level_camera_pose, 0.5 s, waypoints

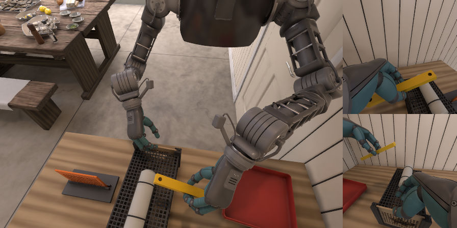R -65 536 294, 53 84 -12, -25 2 -97, 26, tips 15 26 124, 24 68 125, 6 67 125, -10 40 66. L 43 456 110, -55 83 12, 16 -4 99, 19, tips 14 -31 124, 23 -64 125, 7 -65 126, -11 -42 57. Base. Camera 728, -1 79 61, 100 1 0
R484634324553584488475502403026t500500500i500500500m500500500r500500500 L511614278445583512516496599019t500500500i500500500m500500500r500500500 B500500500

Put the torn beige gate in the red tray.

R484644324553584488476502403017t500505500i500495500m500495500 L511614277445583512516496599004t500494498i499503499m500504499
